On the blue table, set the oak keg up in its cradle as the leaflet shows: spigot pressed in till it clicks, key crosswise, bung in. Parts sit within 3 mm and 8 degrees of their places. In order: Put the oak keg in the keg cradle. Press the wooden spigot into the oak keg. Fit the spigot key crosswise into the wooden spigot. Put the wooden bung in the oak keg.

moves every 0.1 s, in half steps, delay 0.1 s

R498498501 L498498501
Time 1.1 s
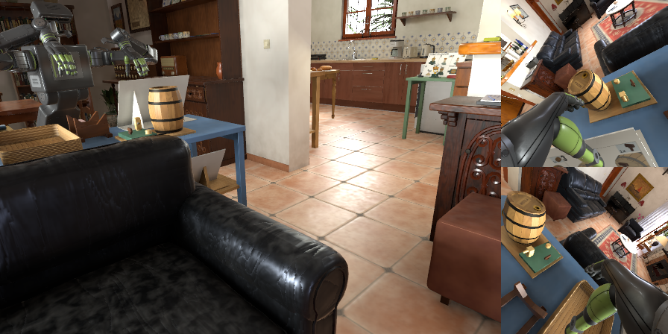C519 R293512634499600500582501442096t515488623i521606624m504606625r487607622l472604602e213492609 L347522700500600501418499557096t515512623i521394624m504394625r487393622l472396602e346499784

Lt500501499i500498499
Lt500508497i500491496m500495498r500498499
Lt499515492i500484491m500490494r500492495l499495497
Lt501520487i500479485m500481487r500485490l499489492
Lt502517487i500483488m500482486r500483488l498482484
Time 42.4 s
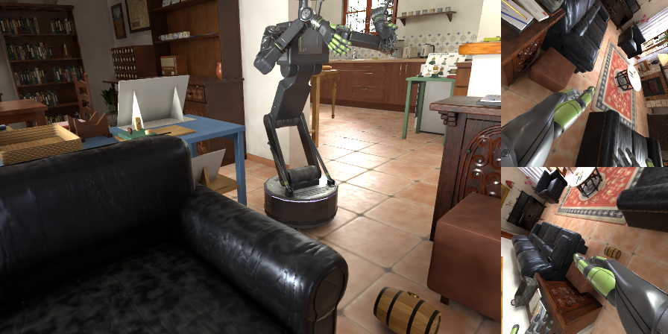C519 R614489646595530501483557419023t569587587i531622615m506630621r480622616l456604600e518514680 L654489662432530433431443545023t568412586i531379615m505370621r480378616l456396600e706499761

B545505484
B542505485
B539505486
B536504487
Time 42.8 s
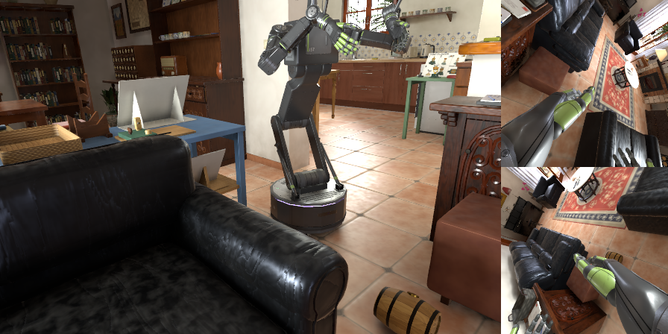C519 R616489628595530497480557420023t569587587i531622615m506630621r480622616l456604600e523514667 L658489642429530436433443548023t568412586i531379615m505370621r480378616l456396600e714499738

B533503488
B530503490
B525503491
B521503492
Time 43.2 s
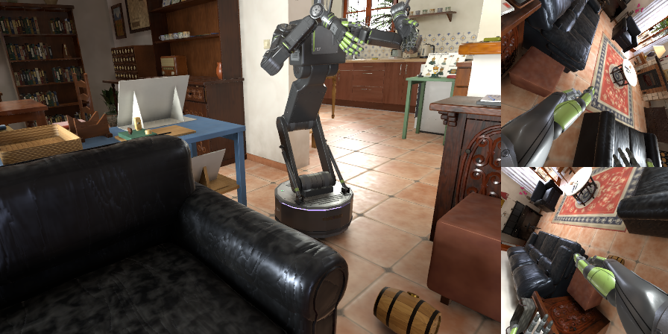C519 R618489614595530494477557421023t569587587i531622615m506630621r480622616l456604600e525514657 L660489627427530439435443550023t568412586i531379615m505370621r480378616l456396600e719499722

B518502493
B514501495
B509501497
B505501498
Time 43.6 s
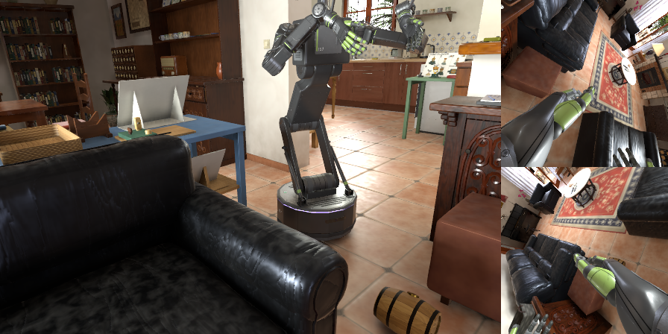C519 R618489608595530492476557421023t569587587i531622615m506630621r480622616l456604600e526514652 L660489621426530440436443551023t568412586i531379615m505370621r480378616l456396600e721499714

hold
hold
hold
hold
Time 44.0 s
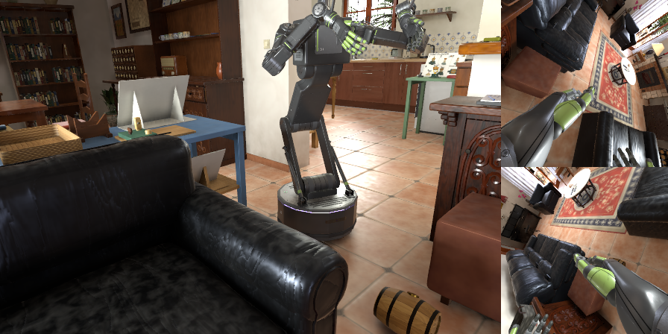C519 R618489609595530492476557421023t569587587i531622615m506630621r480622616l456604600e526514652 L660489621426529440436443551023t568412586i531379615m505370621r480378616l456396600e721499713

hold
R496520506503500501500 L501520506503500501500
R490544513505500502500 L500544515505500502500
R485574520508500503500 L502574525510500502500
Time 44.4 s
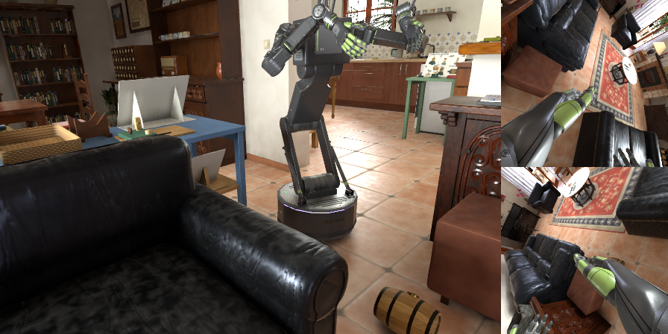C519 R617494609595531492475558423023t569587587i531622615m506630621r480622616l456604600e524517654 L660494622425530441436441550023t568412586i531379615m505370621r480378616l456396600e721501716

R478600525512500503500 L503600532512500502500
R477614527515500504500 L504614533512500503500
R477616527515500504500e463548555 L502618536515500504500e509534551
R477616527513500505500 L504618535515500504500e505530548
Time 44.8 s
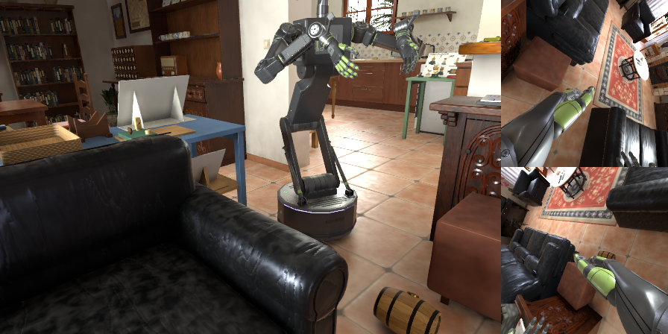C519 R612518615594534495473565429023t569587587i531622615m506630621r480622616l456604600e515527665 L661519629425534444438435544023t568412586i531379615m505370621r480378616l456396600e723510726

R477618527513500505500 L506618534514500503500e502530545
R477618527515500504500 L504618535514500503500e500528539
R477616527515500504500 L504616533515500504500e496528537
R477618527513500505500 L504618533515500504500e492530532
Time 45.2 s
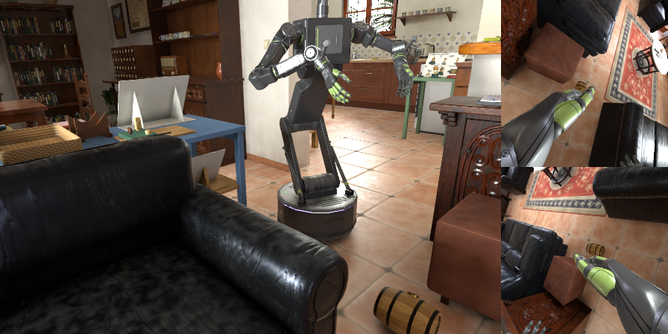C519 R607545620593537499471571436023t569587587i531622615m506630621r480622616l456604600e508533677 L662545637423537448441428536023t568412586i531379615m505370621r480378616l456396600e723516735

R477618527513500505500 L504618535514500503500e492526527
R477620527515500504500 L504620535514498503500
R476616526515500504500 L505616533514498503500
R477618527514500507500 L504618535515500504500
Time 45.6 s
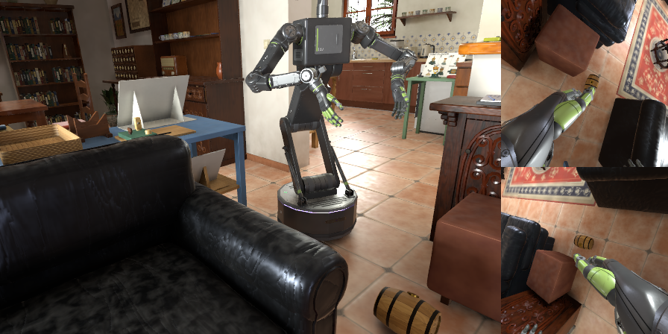C519 R602572626592540504469577445023t569587587i531622615m506630621r480622616l456604600e505538686 L663572644422541452442423528023t568412586i531379615m505370621r480378616l456396600e721523741

R477618527514500507500 L504618535515500504500
R479616527515500504500 L504618533514500503500e481528502
R477616527515500504500 L504616533514500503500e479526496
R476614526513500505500 L504612533514500503500e475530493
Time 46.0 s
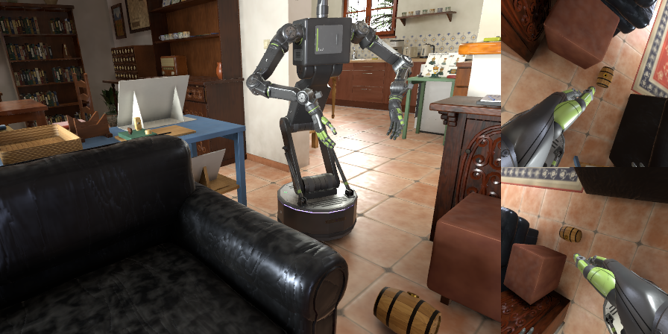C519 R597599632590543509466582453023t569587587i531622615m506630621r480622616l456604600e507541691 L664599652421543457445419520023t568412586i531379615m505370621r480378616l456396600e716529742

R478610525513500505500 L504608533514500503500e472530490
R483586521511502504500 L503586527512498502500e476526491
R488554512506502504500 L503554516507498501500
R494526507 L501526508
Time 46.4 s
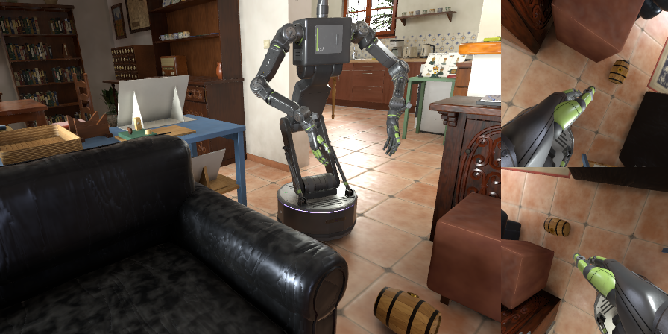C519 R594618636589544512464584460023t569587587i531622615m506630621r480622616l456604600e511545692 L665618657420544460447416513023t568412586i531379615m505370621r480378616l456396600e711535740

hold
R499498503
hold
hold
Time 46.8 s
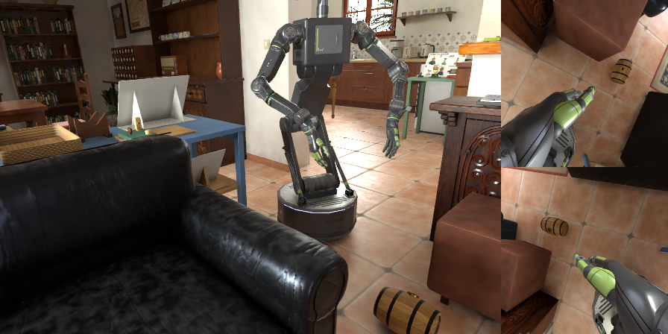C519 R594619636589545512463584460023t569587587i531622615m506630621r480622616l456604600e512545692 L665619657420545460447416512023t568412586i531379615m505370621r480378616l456396600e711535740

hold
R499498498
R501500497 L500498500
hold
R501498502
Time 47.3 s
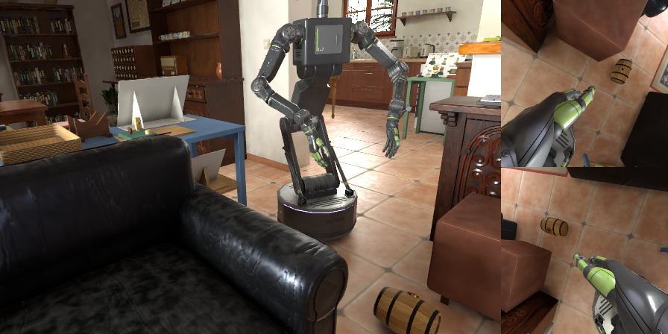C519 R594620635589545512463584460023t569587587i531622615m506630621r480622616l456604600e512546692 L665619657420545460447416512023t568412586i531379615m505370621r480378616l456396600e711535740

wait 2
R511490504500496500500 L482490503502496499500
R523480508503490501500 L459480507503492501500
R538468512503484501500 L430470509503486503500
R546460515503482501500 L414462509503482501500
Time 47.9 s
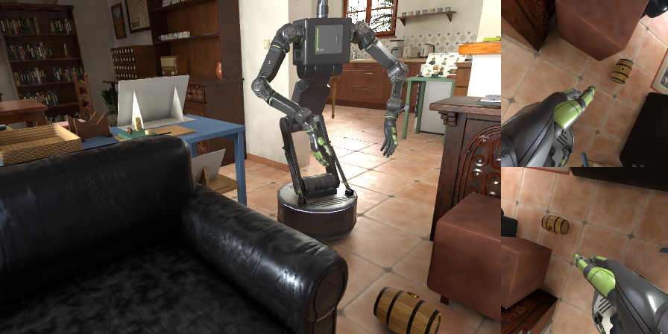C519 R597617637588545517464584459023t569587587i531622615m506630621r480622616l456604600e513545690 L659617658422545458447416509023t568412586i531379615m505370621r480378616l456396600e709538742

R540464513503484501500 L427464508503484501500
R527476508503488501500 L450474506503488501500
R515488504 L475488502501494502500
L492496501
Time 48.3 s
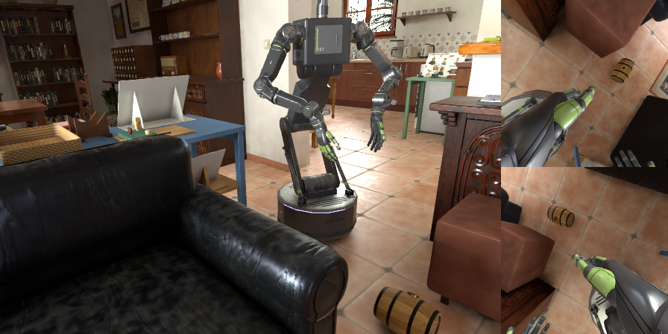C519 R605611639585545527468585457023t569587587i531622615m506630621r480622616l456604600e516545686 L645610659426546450447415501023t568412586i531379615m505370621r480378616l456396600e703543744

hold
hold
R499498503
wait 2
R499498503
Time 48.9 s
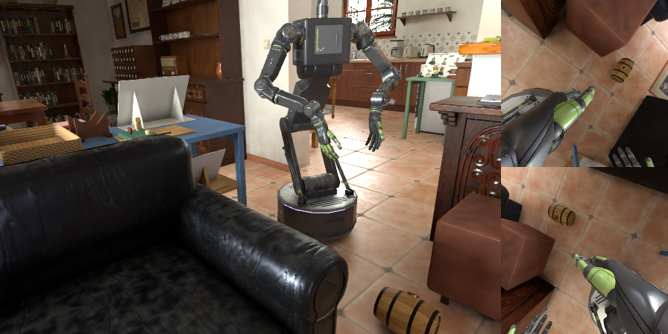C519 R605610640585545527468585457023t569587587i531622615m506630621r480622616l456604600e516545686 L645610659426545450447415501023t568412586i531379615m505370621r480378616l456396600e703543745

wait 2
R501498502
hold
B502499500
B506497502
B512494504
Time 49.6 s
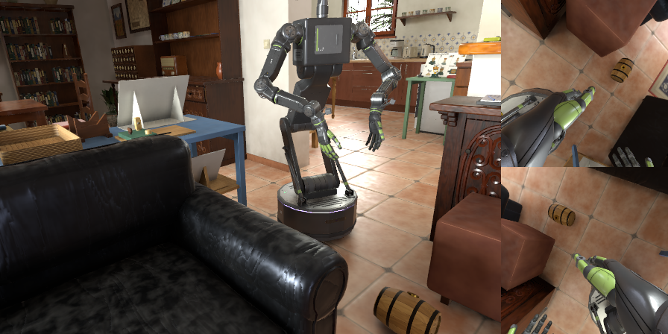C519 R605610639585545527468585457023t569587587i531622615m506630621r480622616l456604600e516545685 L645610658426545450447415501023t568412586i531379615m505370621r480378616l456396600e703543744

B519492506
B526489508
B532485510
B537483511
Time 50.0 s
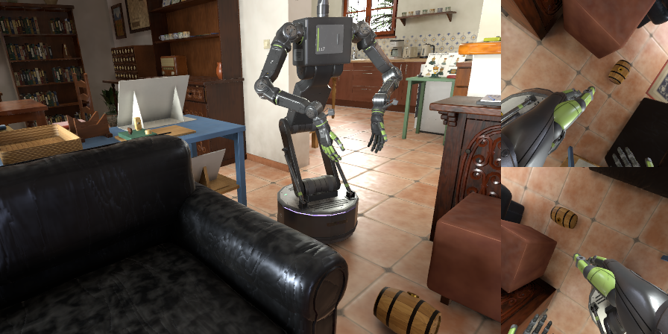C519 R606610627584545529469585456023t569587587i531622615m506630621r480622616l456604600e516545671 L645610647427545448447415500023t568412586i531379615m505370621r480378616l456396600e702543734

B542481513
B547479514
B551477516
B555475517
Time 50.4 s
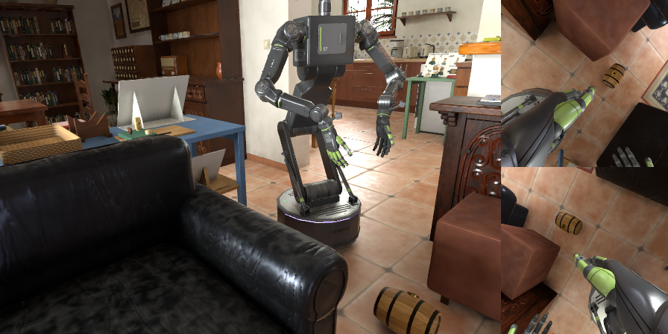C519 R609610605583545533471585455023t569587587i531622615m506630621r480622616l456604600e517545645 L647610627430545445447415498023t568412586i531379615m505370621r480378616l456396600e700543716

B557474518
B560473518
B562473519
B563472519
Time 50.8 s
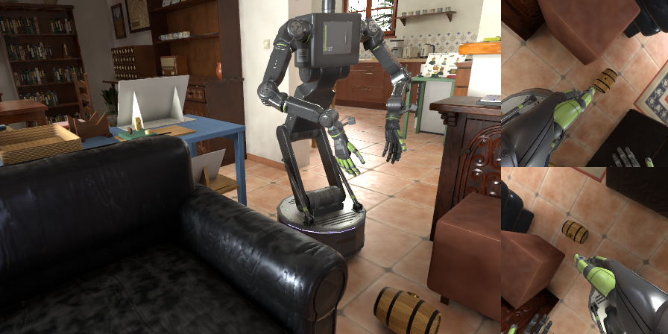C519 R613610577581545537474585454023t569587587i531622615m506630621r480622616l456604600e519545612 L650610601433545441447415495023t568412586i531379615m505370621r480378616l456396600e698543693

B563472519
B563472519
B561473519
B559474519
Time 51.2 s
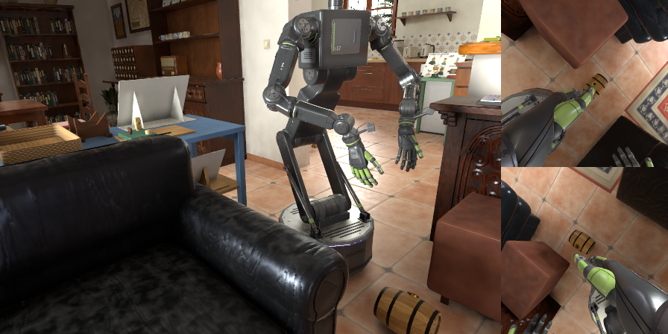C519 R620610548579545542477585452023t569587587i531622615m506630621r480622616l456604600e524545577 L655610574436545438448415491023t568412586i531379615m505370621r480378616l456396600e697543669

B557475518
B554476516
B549477515
B545479514
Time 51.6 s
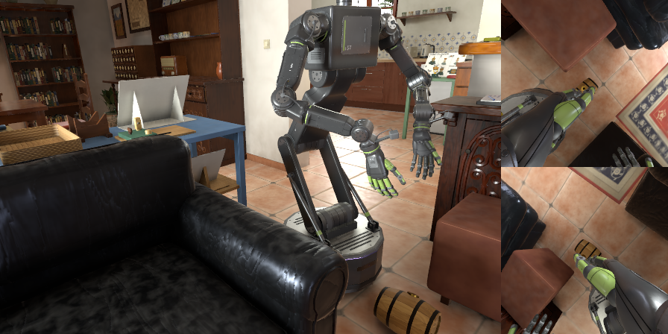C519 R628611523576545546479585451023t569587587i531622615m506630621r480622616l456604600e530545547 L661610550440545434448415489023t568412586i531379615m505370621r480378616l456396600e698543648

B541482513
B535484511
B530486509
B524489507
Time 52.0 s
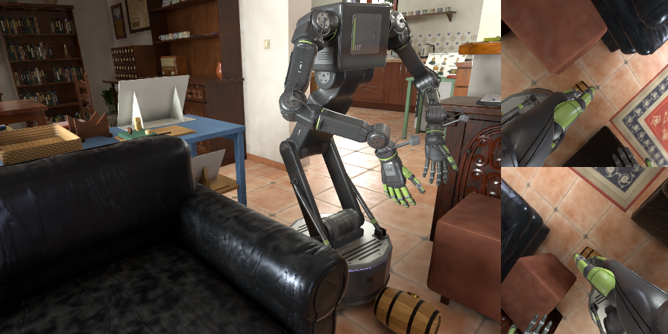C519 R633611506575545549481585451023t569587587i531622615m506630621r480622616l456604600e534545528 L666610535442545432449415487023t568412586i531379615m505370621r480378616l456396600e699543634

B518492505
B511495503
hold
hold
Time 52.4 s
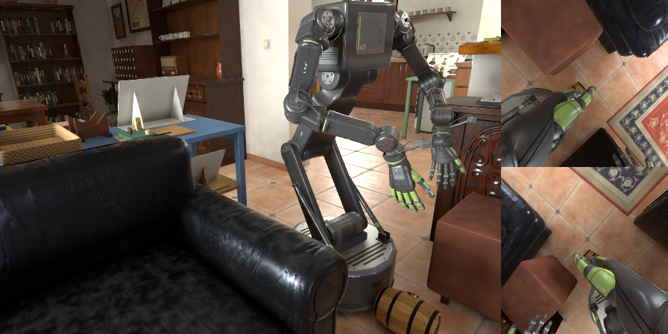C519 R635611501574545550482585450023t569587587i531622615m506630621r480622616l456604600e536545521 L667610530443545432449415486023t568412586i531379615m505370621r480378616l456396600e700543629

hold
hold
hold
L500500500
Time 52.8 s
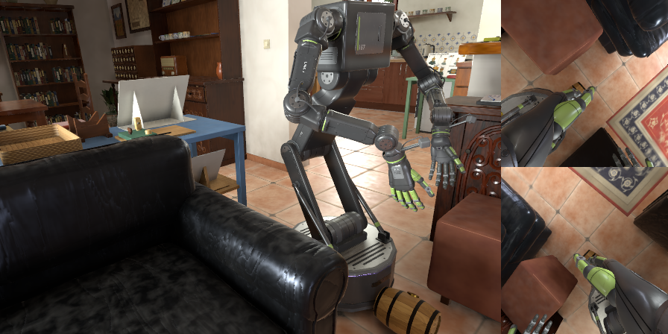C519 R635610501574545550482585450023t569587587i531622615m506630621r480622616l456604600e536545521 L667610531443545432449415487023t568412586i531379615m505370621r480378616l456396600e700543629

R498502501 L499502503
R499508503e500510500 L499508503e500510500
R499516503e500520500 L499516503e500520500
R499522503e500528500 L499522503e502526499
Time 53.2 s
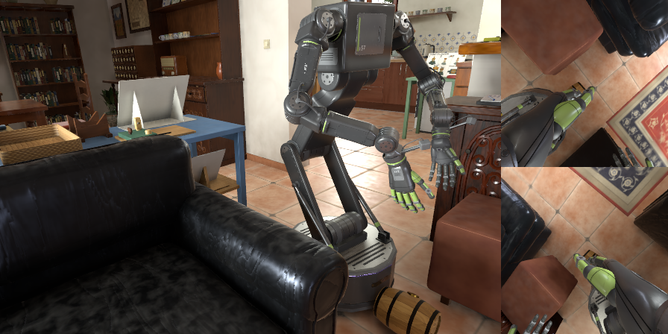C519 R635613501574545550482585450023t569587587i531622615m506630621r480622616l456604600e536547521 L667613531443545432449415487023t568412586i531379615m505370621r480378616l456396600e700545629

R498528501e500532500 L500528500e502532499
R498536501e500538500 L500536500e499538498
R500542500e502540499 L500542500e497542499
R501550502e504544500 L499550503e496544500
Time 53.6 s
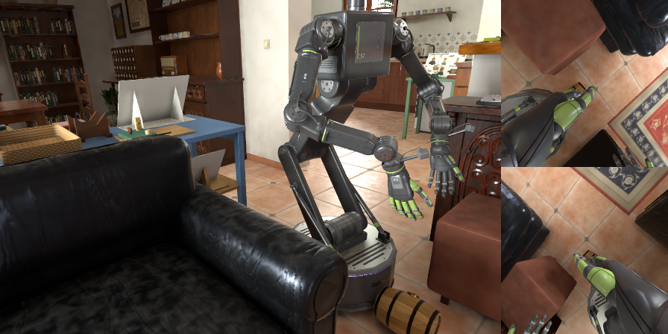C519 R635621501574545550482585450023t569587587i531622615m506630621r480622616l456604600e536555521 L667621531443545432449415487023t568412586i531379615m505370621r480378616l456396600e700553629

R501546502e503544501 L499546503e497544499
R499542503e501542502 L498542501e500542500
R498538501e500540500 L500538500e500540500
R498538501e500540500 L500538500e500540500
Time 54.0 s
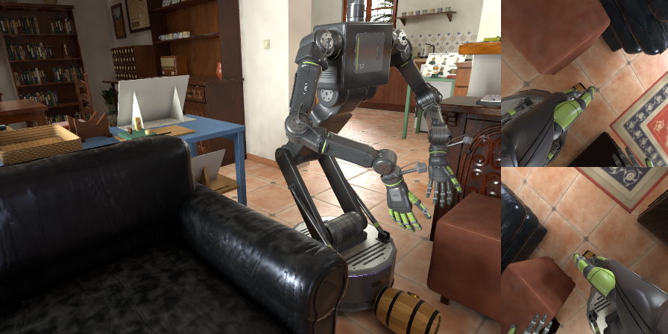C519 R635632501574545550482585450023t569587587i531622615m506630621r480622616l456604600e537565521 L667631531443545432449415487023t568412586i531379615m505370621r480378616l456396600e699563629

R500534500e499540498 L501536502e501540502
R500536500e500540500 L501538502e501540502
R500540500e500540500 L498540501e500540500
R498540501e500540500 L498538501e500540500
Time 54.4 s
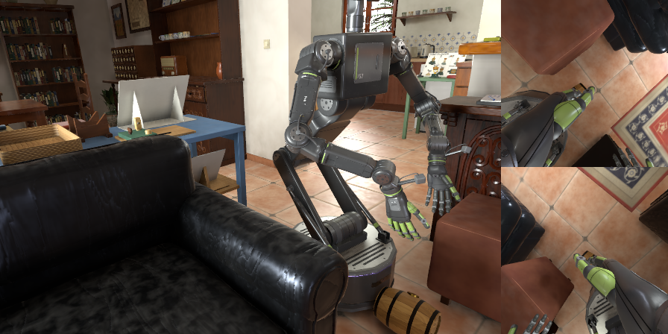C519 R635640501574545550482585450023t569587587i531622615m506630621r480622616l456604600e537574521 L667640531443545432449415487023t568412586i531379615m505370621r480378616l456396600e699572629

R498536501e498540501 L500536500e500540500
R500538500e500540500 L501538502e500540500
R501538502e500540500 L500538500e500540500
R501538502e500540500 L500538500e500540500
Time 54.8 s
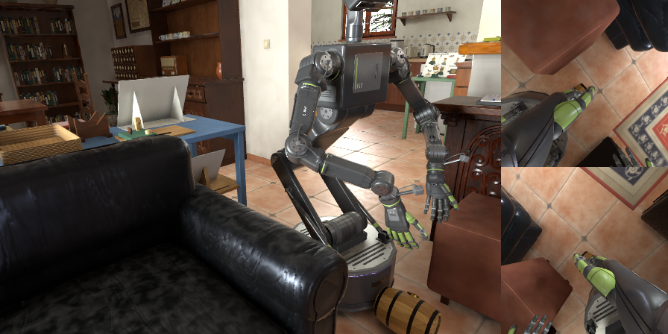C519 R635649501574545550482585450023t569587587i531622615m506630621r480622616l456604600e537582521 L667649531443545432449415487023t568412586i531379615m505370621r480378616l456396600e699581629

R500536500e500540500 L500536500e500540500
R500540500e500540500 L500538500e500540500
R500538500e500540500 L501538502e500540500
R500536500e498540501 L498538501e500540500
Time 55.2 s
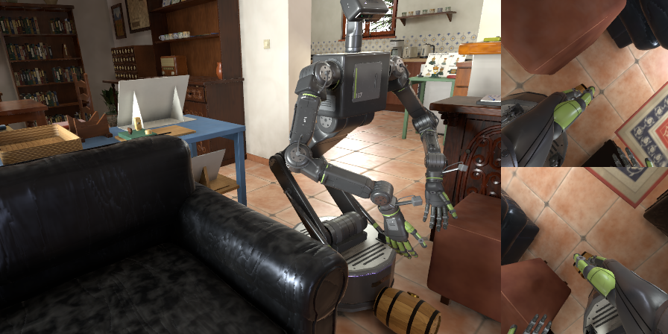C519 R635658501574545550482585450023t569587587i531622615m506630621r480622616l456604600e537591521 L667658531443545432449415487023t568412586i531379615m505370621r480378616l456396600e699590629

R498538501e500540500 L498538501e500540500
R498542501e500540500 L500542500e499540498
R500540500e500540500 L500538500e500540500
R500538500e500540500 L500536500e500540500
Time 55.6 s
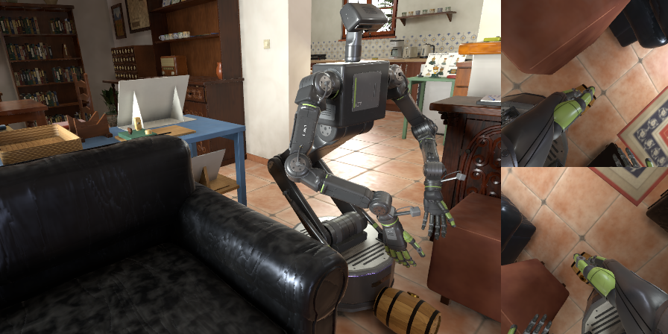C519 R635667501574545550482585450023t569587587i531622615m506630621r480622616l456604600e537600521 L667667531443545432449415487023t568412586i531379615m505370621r480378616l456396600e699599629

R500538500e500540500 L501538502e500540500
R500538500e500540500 L501540502e500540500
R500536500e499540498 L500538500e500540500
R500536500e499540498 L500538500e500540500
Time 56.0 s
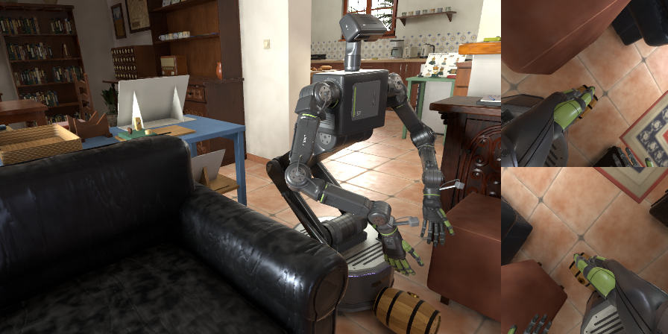C519 R635676501574545550482585450023t569587587i531622615m506630621r480622616l456604600e537609521 L667676531443545432449415487023t568412586i531379615m505370621r480378616l456396600e699607629

R500540500e500540500 L500540500e500540500
R500540500e500540500 L500538500e500540500
R501540502e500542500 L500538500e500540500
R500538500e500540500 L500538500e500540500
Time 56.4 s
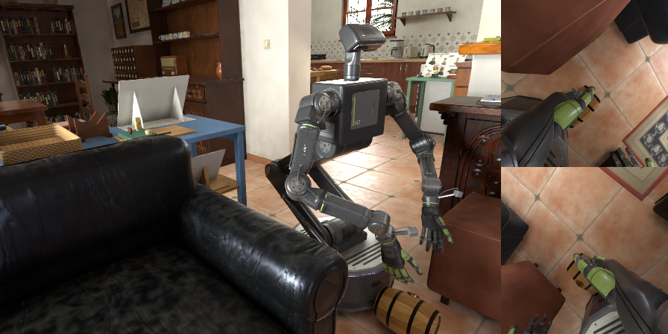C519 R635685501574545550482585450023t569587587i531622615m506630621r480622616l456604600e537618521 L667685531443545432449415487023t568412586i531379615m505370621r480378616l456396600e699616629

R500536500e500540500 L500538500e502540499
R500530500e497538499 L500530500e503538501
R500522500e495532498 L500522500e504530500
R500516500e497520499 L500516500e503520501
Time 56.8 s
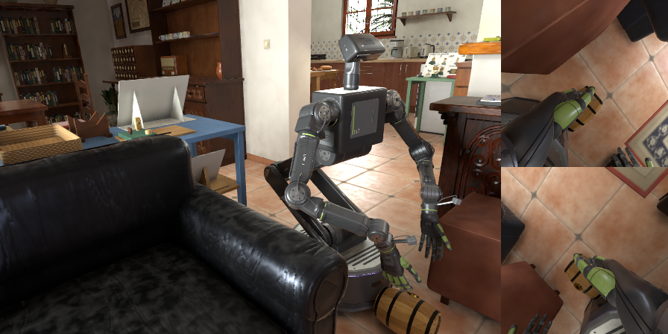C519 R635692501574545550481585450023t569587587i531622615m506630621r480622616l456604600e536626521 L667692531443545432449415487023t568412586i531379615m505370621r480378616l456396600e700624629

hold
hold
hold
hold
R500502500 L500502500
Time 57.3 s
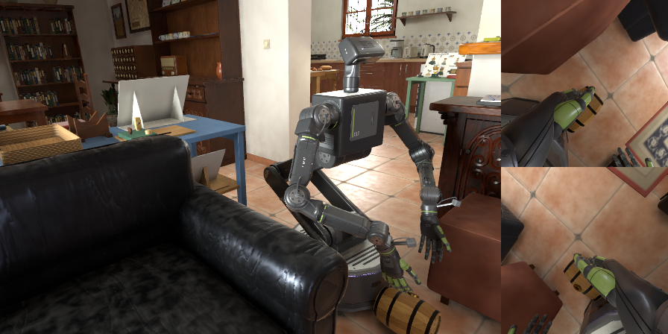C519 R635693501574545549482585450023t569587587i531622615m506630621r480622616l456604600e536627521 L667692531443545432449415487023t568412586i531379615m505370621r480378616l456396600e700625629

R500510500e500510500 L500510500e500510500
R500522500e500526500 L500524500e500526500
R500536500e500538500 L500536500e500538500
R500548500e503544501 L500548500e497544499
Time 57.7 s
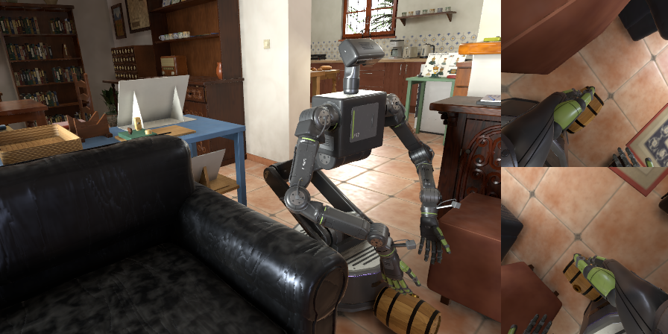C519 R635696501574545550482585450023t569587587i531622615m506630621r480622616l456604600e536632521 L667696531443545432449415487023t568412586i531379615m505370621r480378616l456396600e700630629

R500554500e505546502 L500554500e495546498
R500546500e503542501 L500546500e497542499
R500538500e500540500 L500538500e500540500
R500538500e500540500 L500538500e500540500
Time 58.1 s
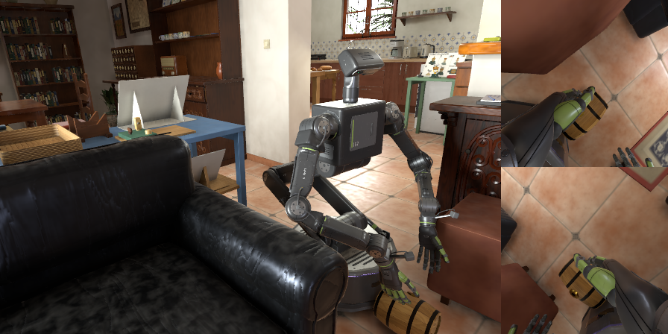C519 R635707501574545550482585450023t569587587i531622615m506630621r480622616l456604600e537642521 L667707531443545432449415487023t568412586i531379615m505370621r480378616l456396600e699640629

R500540500e500540500 L501540502e500540500
R500538500e500540500 L500536500e501538502
R500536500e500540500 L500536500e500540500
R500532500e497538499 L500534500e503538501
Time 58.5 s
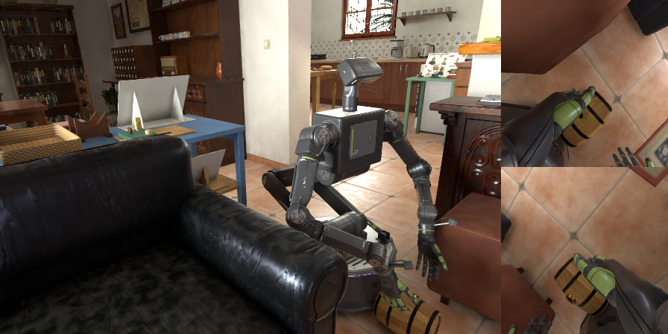C519 R635716501574545550482585450023t569587587i531622615m506630621r480622616l456604600e537651521 L667716531443545432449415487023t568412586i531379615m505370621r480378616l456396600e699649629

R500524500e495534498 L500524500e505534502
R500510500
hold
hold
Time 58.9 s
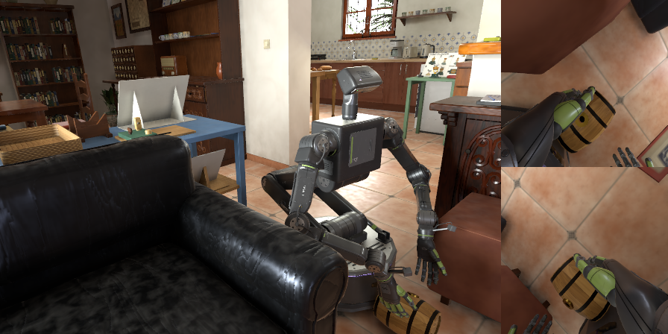C519 R635720501574545549482585450023t569587587i531622615m506630621r480622616l456604600e536655521 L667720531443545432449415487023t568412586i531379615m505370621r480378616l456396600e700653629

L500502500
hold
R500502500 L500502500
R501512502 L498514501
R501526506 L496528502
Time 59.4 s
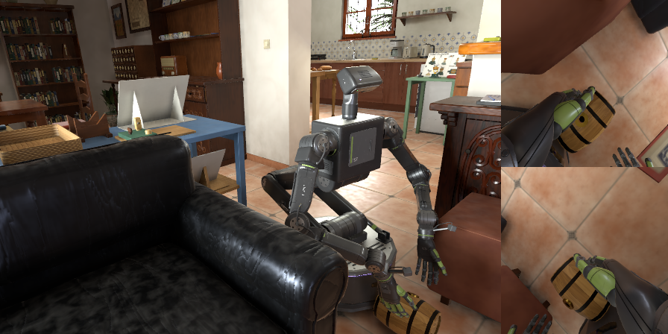C519 R635721501574545549482585450023t569587587i531622615m506630621r480622616l456604600e537655521 L667720531443545431449415487023t568412586i531379615m505370621r480378616l456396600e700653629

R503546512 L495546504
R505562515 L493562505
R503568516 L491570504
R502568514 L491568504
